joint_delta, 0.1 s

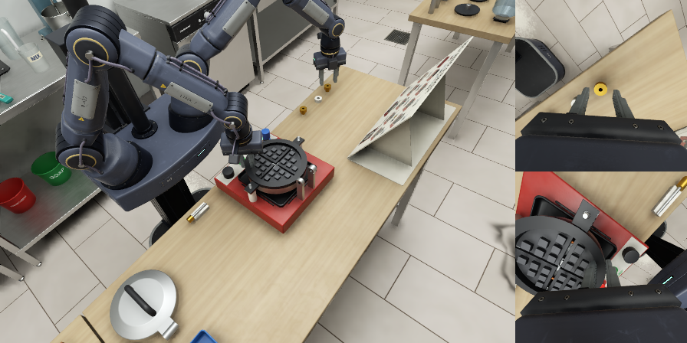R joints -54 50 -16 100 4 45 91, 361 93 964, -6 8 -100, -79 -62 0, 16. L joints 44 37 -24 82 7 45 74, 299 632 891, 0 0 -100, 64 77 0, 44. Torso joints 580. Base. Camera 848 -300 1692, -47 41 -78, 76 64 -12

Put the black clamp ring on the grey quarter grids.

R501501500499500500500515 B500500500
